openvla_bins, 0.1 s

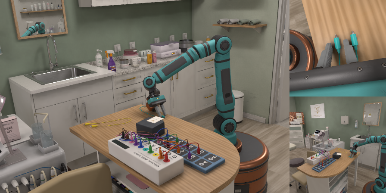R 114 117 1899, 36 90 -22, -84 22 -49, 28. Base. Camera 740, -6 -95 -32

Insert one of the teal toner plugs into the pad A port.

128 128 128 128 128 128 64 128 128 128
